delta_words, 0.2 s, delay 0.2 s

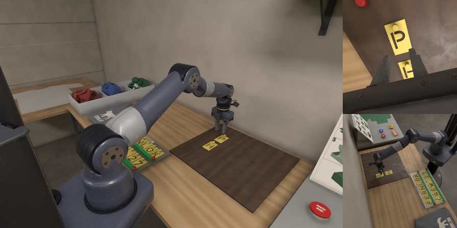R 263 547 899, 0 100 0, 64 0 -77, 36. Base. Camera 625, -1 45 89, 100 1 0

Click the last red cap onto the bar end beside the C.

R right 1 down 1 away 2 tipaway 0 B594497499
